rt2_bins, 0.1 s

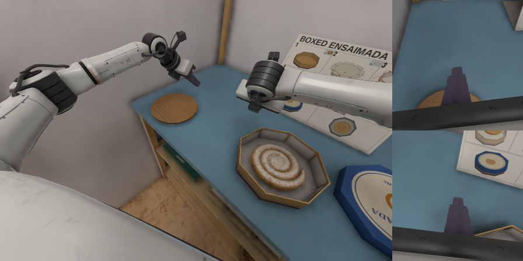R 628 -32 87, 66 -12 -74, -22 -97 -5, 0. L 710 247 86, 59 -31 -74, -36 -93 10, 0. Base. Camera 144 29 430, 63 24 -74, 36 -93 0

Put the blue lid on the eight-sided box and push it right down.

0 128 128 128 128 128 128 255 128 128 128 128 128 128 255 128 128 128
